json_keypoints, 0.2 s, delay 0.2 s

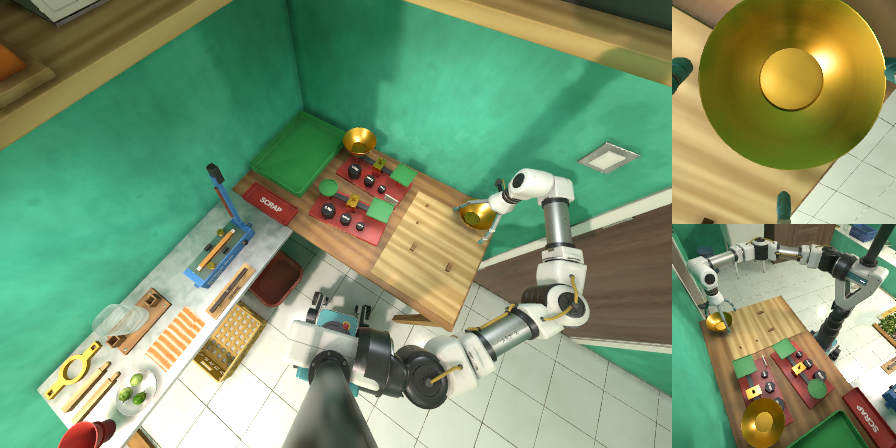R 645 -467 55, 0 0 -100, -32 -95 0, 175, tips 0 -95 200, 82 48 200, -82 47 200. Camera 121 4 936, 37 11 -92, 26 -96 -1
{"arm": {"points": [645.0, -467.5, 175.0, 676.0, -374.8, 55.3, 613.9, -559.6, 54.8], "thumb": [0.0, -95.2, 199.7], "index": [82.4, 47.8, 199.5], "middle": [-82.5, 47.5, 199.6]}}

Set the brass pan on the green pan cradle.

{"arm": {"points": [647.2, -470.8, 181.6, 677.9, -377.8, 62.0, 616.0, -562.6, 61.2], "index": [79.2, 45.6, 200.7], "middle": [-81.8, 47.0, 199.7]}}
